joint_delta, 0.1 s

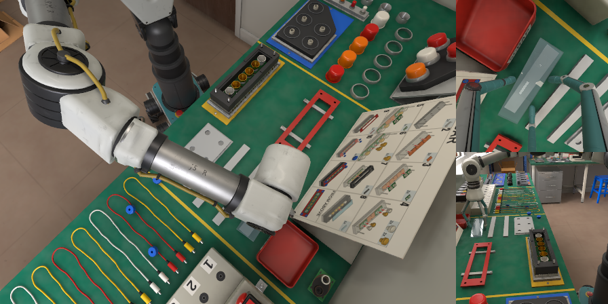R joints 106 10 -120 52 -65 73 12, 700 -5 798, 0 0 -100, -91 -41 0, 82, tips 0 -48 200, 41 24 200, -41 24 200. Torso joints 254. Base. Camera 756 -139 1483, -31 17 -93, 50 87 -1

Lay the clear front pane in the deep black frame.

R497500499500498496501481t500506500i490494500m510494500 B500500500
